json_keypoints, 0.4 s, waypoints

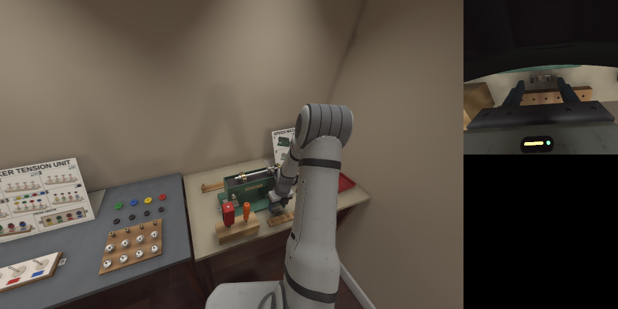R 493 -103 40, 0 0 -100, 28 -96 0, 66. Base. Camera 9 147 767, 79 -3 -62, -4 -100 0
{"arm": {"points": [493.0, -103.0, 160.5, 481.3, -62.1, 40.3, 505.3, -144.5, 40.6]}, "base": [0.0, 0.0, 0.000]}

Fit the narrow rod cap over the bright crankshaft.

{"arm": {"points": [493.4, -102.5, 132.0, 481.7, -61.7, 11.9, 505.8, -144.1, 12.2]}}
